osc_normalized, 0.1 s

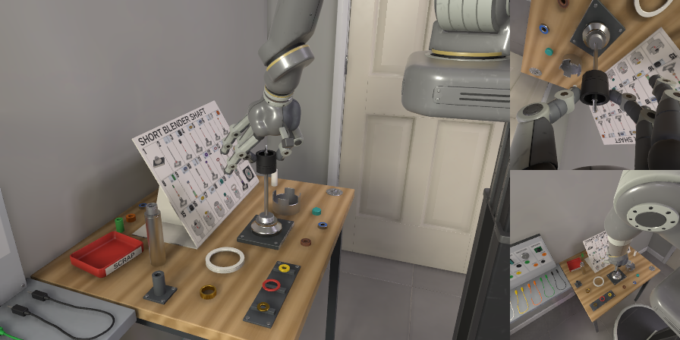R 451 32 998, 28 -41 -87, 83 56 1, 44, tips 0 -35 176, 30 95 176, 0 32 178, -30 94 176. Base. Camera 155 885 1326, 33 -87 -38, -94 -35 -1

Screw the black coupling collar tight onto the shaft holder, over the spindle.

[0.002, 0.003, -0.088, 0.000, 0.000, 0.000, 0.62, 0.000, 0.000, 0.000, 0.000, 0.000, 0.000, 0.000, 0.000, 0.000, 0.000, 0.000, 0.000, 0.000, 0.000, 0.000]
